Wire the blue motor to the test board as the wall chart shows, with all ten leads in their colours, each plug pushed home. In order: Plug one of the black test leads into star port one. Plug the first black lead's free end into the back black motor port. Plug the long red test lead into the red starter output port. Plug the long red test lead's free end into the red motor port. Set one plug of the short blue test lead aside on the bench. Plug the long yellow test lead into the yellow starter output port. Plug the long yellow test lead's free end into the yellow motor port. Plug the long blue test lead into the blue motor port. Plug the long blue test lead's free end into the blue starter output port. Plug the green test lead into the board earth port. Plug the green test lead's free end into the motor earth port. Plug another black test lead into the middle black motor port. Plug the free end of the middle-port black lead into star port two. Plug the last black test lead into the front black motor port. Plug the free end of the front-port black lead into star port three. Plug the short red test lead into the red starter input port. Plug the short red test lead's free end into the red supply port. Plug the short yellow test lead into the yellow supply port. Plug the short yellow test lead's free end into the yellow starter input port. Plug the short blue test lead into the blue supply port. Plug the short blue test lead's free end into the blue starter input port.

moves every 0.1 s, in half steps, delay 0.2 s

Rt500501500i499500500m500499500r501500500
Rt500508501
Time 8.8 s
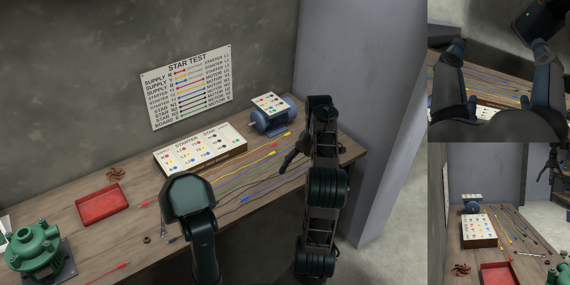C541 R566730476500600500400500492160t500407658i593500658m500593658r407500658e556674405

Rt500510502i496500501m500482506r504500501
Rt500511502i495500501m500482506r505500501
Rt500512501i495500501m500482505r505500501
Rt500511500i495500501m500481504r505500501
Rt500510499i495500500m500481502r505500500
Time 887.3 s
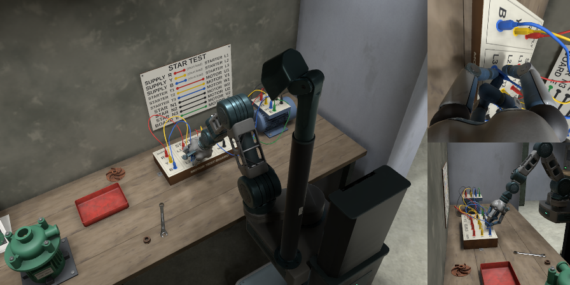C541 R458785555464582545518458589000t500486654i523500660m500476598r500500647e504675489

R500504500500498500500
R500504503500480500500
R503506505498472499500
R503506505498468499500
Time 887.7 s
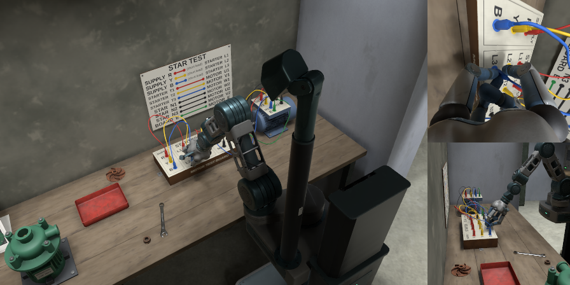C541 R458786555466581547522458588000t500486654i523500660m500476598r500500647e502675486

R502506504500470500500
R502504504500478500500
R502502501500496500500
R498502499500512500500
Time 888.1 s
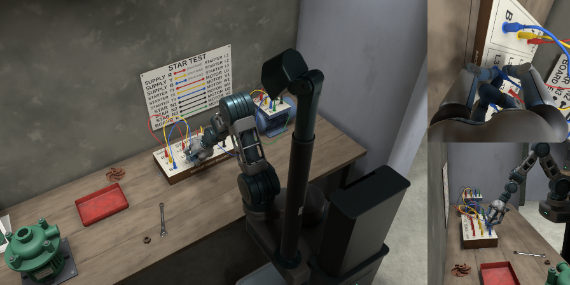C541 R458786555458582539503458591000t500486654i523500660m500476598r500500647e506675492

R498502496500520500500
R500502497500518500500
R500502500500512500500
hold
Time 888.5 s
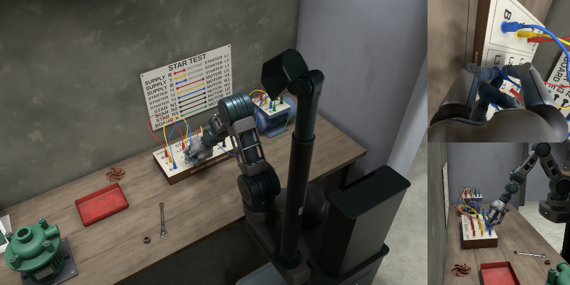C541 R458786555461582542510458590000t500486654i523500660m500476598r500500647e505675491

hold
hold
hold
Rt500494503i489500495r502500499
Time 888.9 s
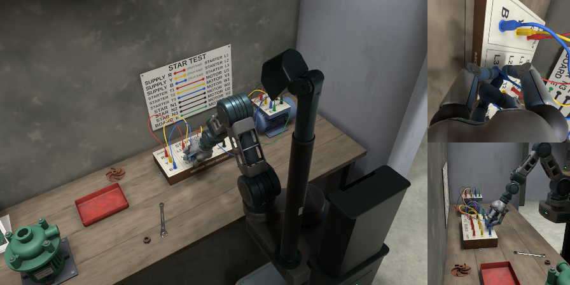C541 R458787555462582544513458590000t500486654i523500660m500476598r500500647e504675490

Ri504500500r490500504
Ri506500500r491500503
Rt500497501i507500500r491500502
Rt500499500i503500500r489500504
Ri500500499r485500507
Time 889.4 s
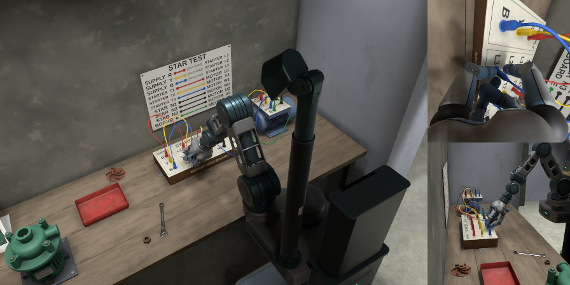C541 R458787555462582544513458590000t500481657i527500660m500476598r492500650e504675490

Ri499500498r490500506
Rr494500504
Rr498500502
hold
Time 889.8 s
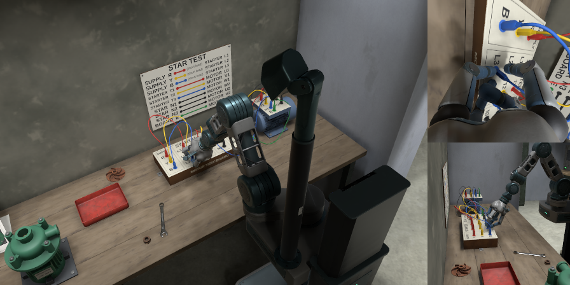C541 R458787555462582544513458590000t500480657i528500658m500476598r479500656e504675490

hold
R496494499498502483500
R490486499497506469500
R486480498497508463500
R489482501497510463500
R489482501498510462500
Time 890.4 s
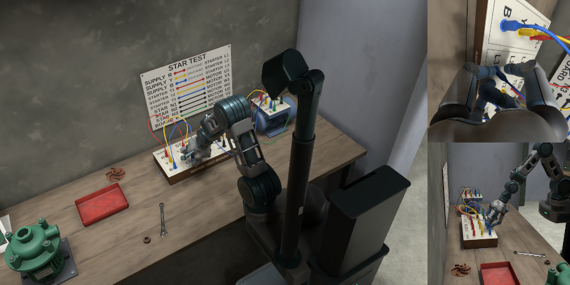C541 R457786555472586543510458590000t500480657i528500658m500476598r478500657e501675487

R488484498498510465500
R491488498498506477500
hold
hold
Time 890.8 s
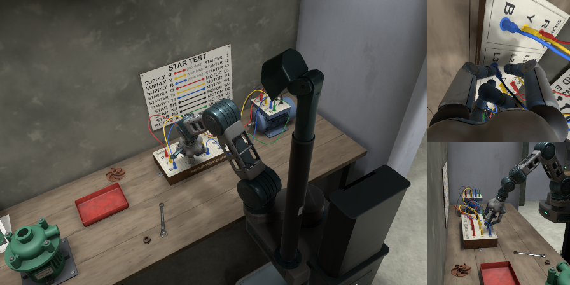C541 R455782555498591542505458591000t500480657i528500658m500476598r478500657e492678485

hold
hold
Ri494500499r506500500
R500500500i489500498r515500493
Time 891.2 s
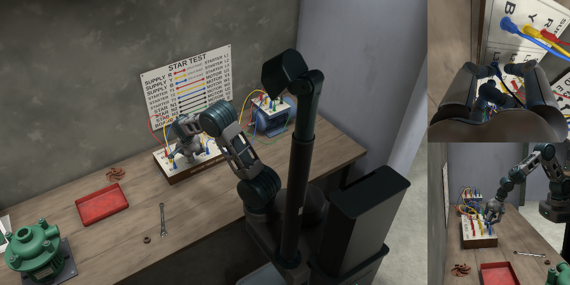C541 R455781555502591542504458591000t500480657i528500658m500476598r478500657e490678485

Ri484500493r516500492
Ri484500492r515500491
Ri485500492r514500492
Ri486500492r513500492
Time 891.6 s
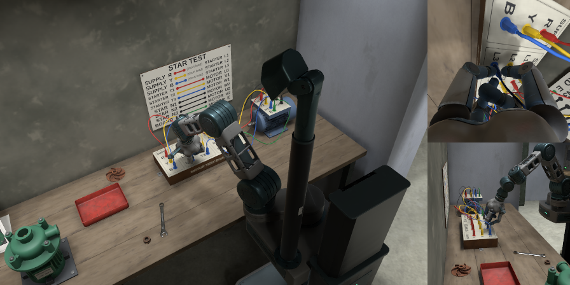C541 R455782555502591542504458591000t500480657i518500656m500476598r490500652e490678485

Ri485500491r514500490
Ri486500491
hold
hold
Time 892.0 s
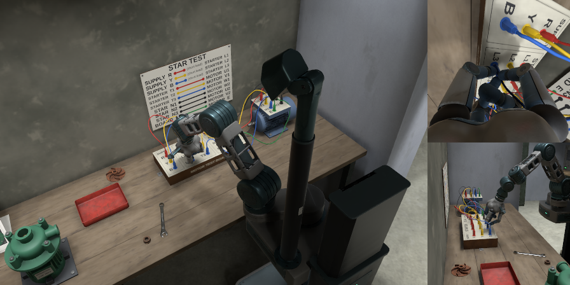C541 R455781555502591542504458591000t500480657i511500652m500476598r495500650e490678485

hold
R500506500
R500512500
R500518500
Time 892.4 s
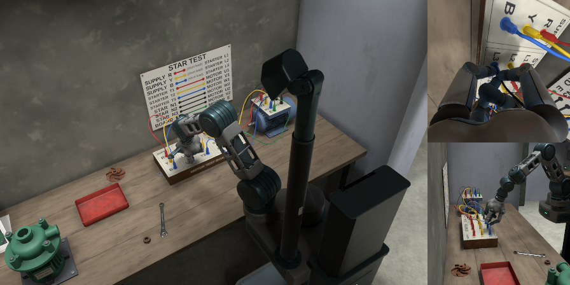C541 R455782555502591542504458591000t500480657i511500652m500476598r495500650e490678485

R500524500
R501528498
R501530498
R500534497
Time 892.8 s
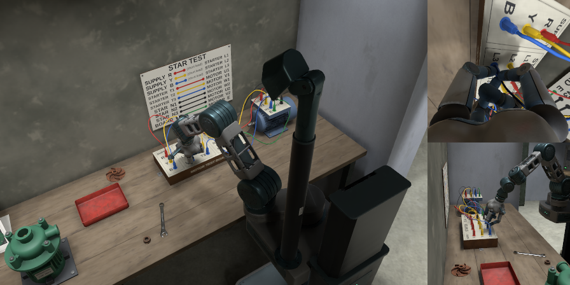C541 R455782555501591542504457590000t500480657i511500651m500476598r495500649e490679485

R498530499
R498534499
R498536499
R500538497
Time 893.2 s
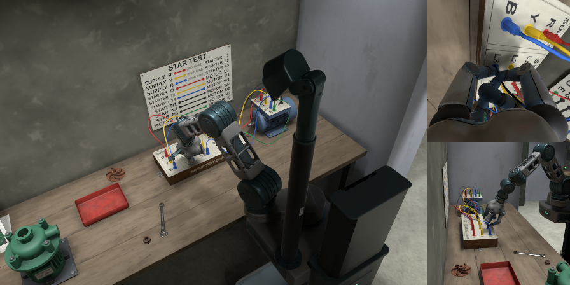C541 R455784555501590543505457590000t500480657i510500650m500476598r494500648e489680486

R500536497
R500530497
R500522497
R500516497
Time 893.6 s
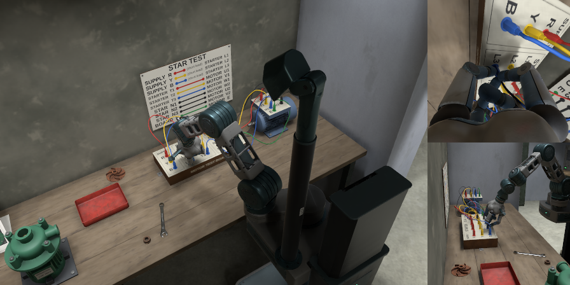C541 R455784555501590543505457590000t500480657i510500650m500476598r494500648e489680486

R500512497
R500510497
hold
hold
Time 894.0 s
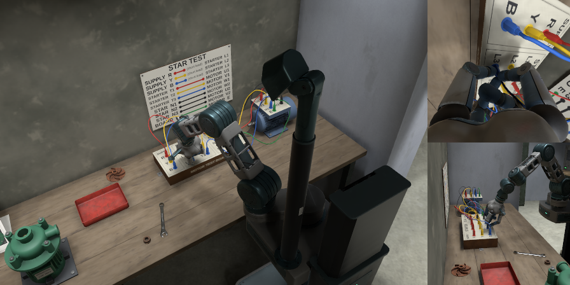C541 R455784555501591542504458590000t500480657i511500650m500476598r495500649e490679486

Rt500485500i507500499r491500502
Rr492500500
Rt500489500i507500499
R500504500501500498500i507500499r491500501
Ri508500502r488500504
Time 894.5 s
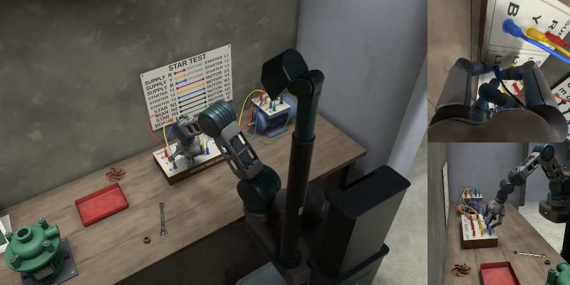C541 R455785555502591542504458591000t500467657i516500649m500476598r489500649e489680486

Ri501500503r495500504
Ri494500501r502500502
Ri493500501r505500501
Ri495500501r503500502
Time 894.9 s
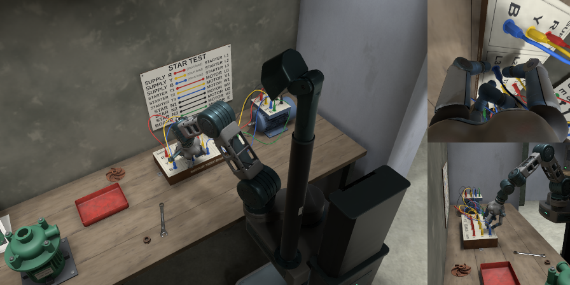C541 R455785555502591542504458591000t500465657i521500651m500476598r480500652e489680486

Ri498500502r500500502
Ri501500503r498500503
Ri500500503r497500503
hold
R501488498497500500500i503500503
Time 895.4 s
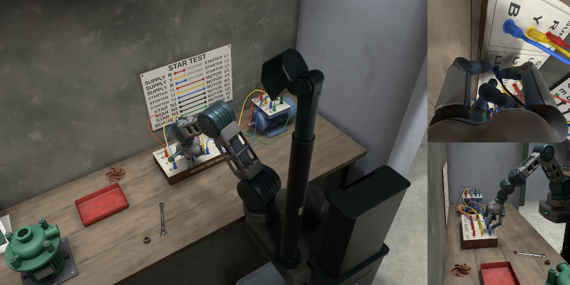C541 R455785555502591542504458590000t500465657i516500654m500476598r482500655e489680486

R500470497i506500504
R501448493494500501500e519484480
R499432489492500501500i502500501
R500414484492500501500i499500499
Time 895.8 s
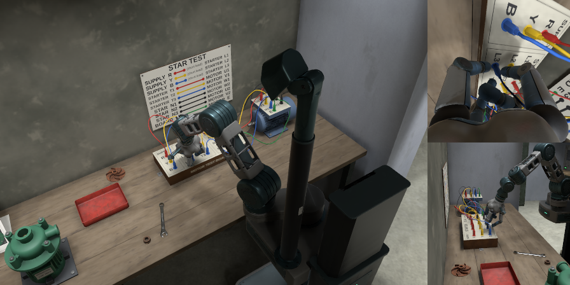C541 R455781554502591541504459591000t500465657i520500658m500476598r480500657e490678485

R505406481493500499500
R518414460493500499500
R531428438490500499500
R543442421490500499500
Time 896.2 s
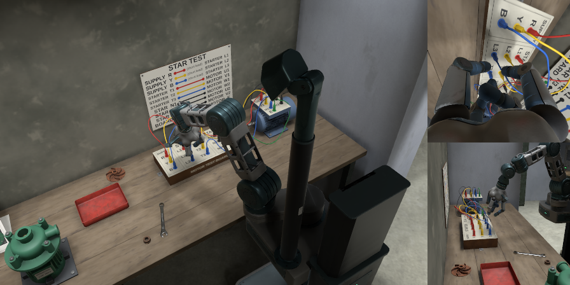C541 R456763550501593536504464593000t500465657i520500658m500476598r480500657e497673479

R551454415490502499500
R552460410491502498500
R552460410491500498500
R553460411491500498500
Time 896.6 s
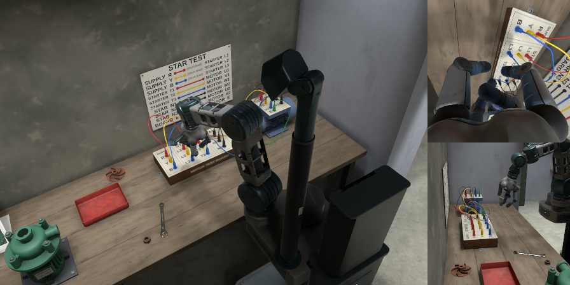C541 R465751533501595530504470595000t500465657i520500657m500476598r480500657e508666465

R553460411492502501500
R553460409490502499500e560498425
R552460413491500498500
R539470431494500498500
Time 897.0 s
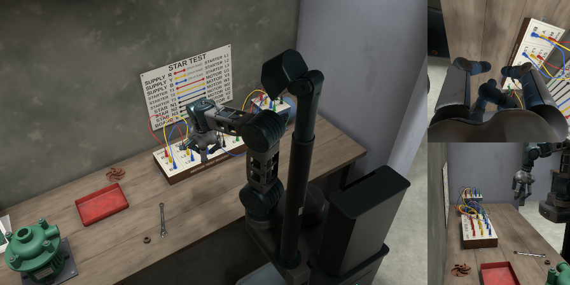C541 R476742514500597525504475597000t500465657i520500657m500476598r480500657e522664450

R526482456494500498500
R512492479
hold
R501500498
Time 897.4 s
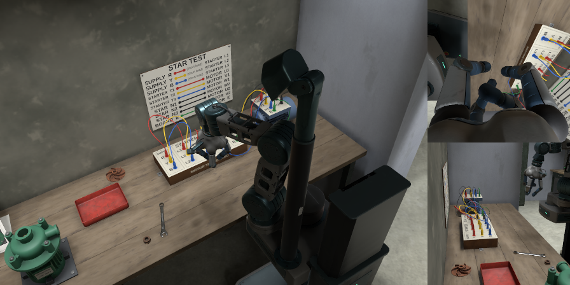C541 R483736501500598521504479598000t500465657i520500657m500476598r480500657e532664438

hold
hold
hold
Rt500495500i520500500m500535548r480500500
Rt500483500i527500500m500571559r470500500
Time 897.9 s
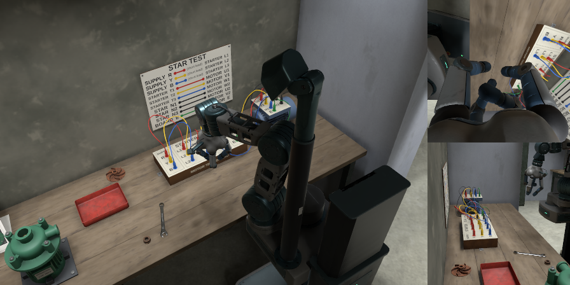C541 R484736501501598521504479598000t500465657i520500657m500476598r480500657e533664438

Rt500474500i533500500m500581547r464500500
Rt500473501i537500500m500567519r460500500
Rt500465500i542500500m500552505r460500500
Rt500470500i535500500m500538501r468500500
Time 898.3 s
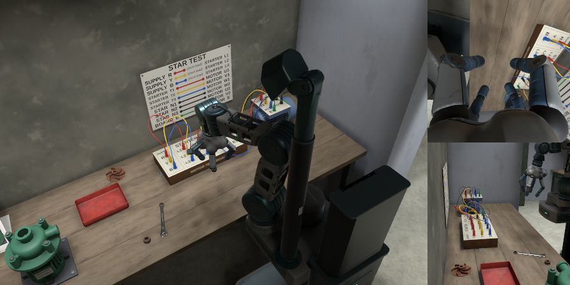C541 R484736501501598521504479598080t500444658i549500658m500543656r448500658e533664438

hold
Ri511500499m500512499r491500500
Rt500496499i506500499m500507498r494500499
Rm500504499
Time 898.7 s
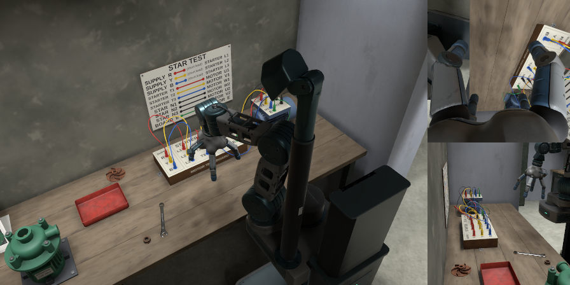C541 R484736501501598521504479598159t500410658i589500659m500588659r411500658e533664438

hold
Rt500499500
hold
hold
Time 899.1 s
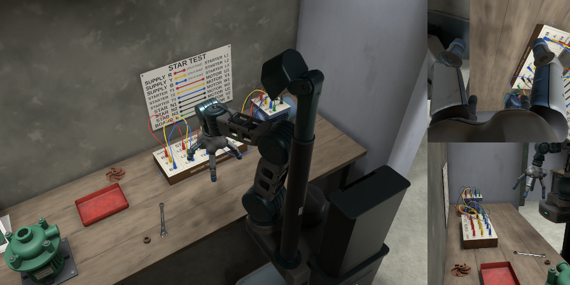C541 R484736501501598521504479598160t500407657i593500658m500593658r407500658e533664438

hold
hold
hold
hold
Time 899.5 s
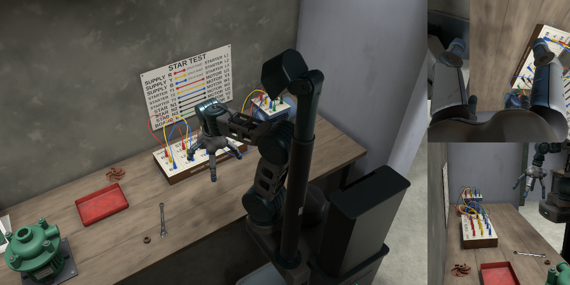C541 R484736501501598521504479598160t500407657i594500658m500593658r407500658e533664438

done
